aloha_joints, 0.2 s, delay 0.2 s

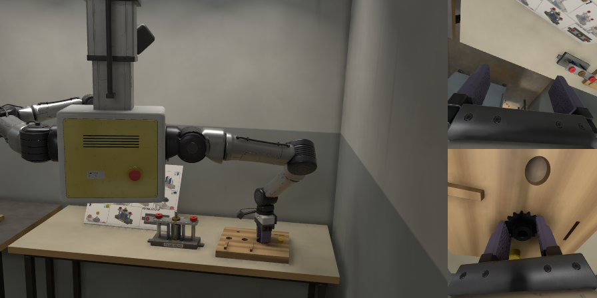R joints 2 86 -45 103 74 -50 103, 303 -547 46, 0 1 -100, 99 13 0, 42. L joints 92 38 -81 108 95 -100 71, 489 149 384, 0 0 -100, 0 -100 0, 94. Torso joints 483. Base. Camera -1367 -161 760, 97 -12 -20, -12 -99 3
[1.612, 0.665, -1.406, 1.886, 1.661, -1.741, 1.232, 1.00, 0.044, 1.500, -0.782, 1.797, 1.291, -0.877, 1.793, 0.45, 0.483, 0.000, 0.000, 0.000]

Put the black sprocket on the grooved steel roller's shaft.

[1.612, 0.665, -1.406, 1.886, 1.661, -1.742, 1.232, 1.00, 0.044, 1.499, -0.782, 1.798, 1.290, -0.879, 1.794, 0.03, 0.483, 0.000, 0.000, 0.000]
